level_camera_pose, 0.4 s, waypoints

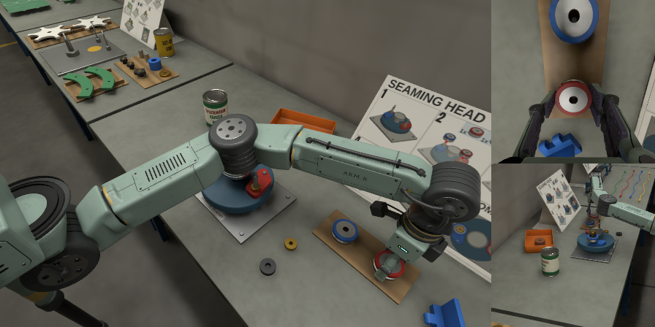R 298 567 251, 0 100 0, 75 0 66, 56. Base. Camera 596, -1 72 70, 100 2 0
R575642313500600500575500566056 B500500500

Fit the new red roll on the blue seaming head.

R571623315500600500575500566046
